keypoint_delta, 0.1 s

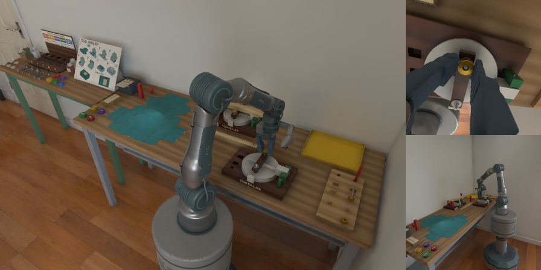R 282 884 981, 5 100 -3, 81 -5 -59, 25. Base. Camera 987, -1 62 78, 100 2 0

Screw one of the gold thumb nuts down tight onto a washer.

R500500500520499485479502515 B500500500
